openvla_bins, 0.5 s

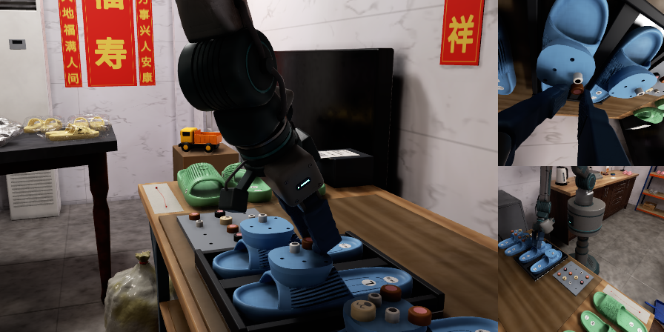R 82 81 634, 41 70 58, -43 -41 80, 22. Camera 322, 0 -98 -22

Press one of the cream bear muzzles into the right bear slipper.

116 102 148 128 112 125 79
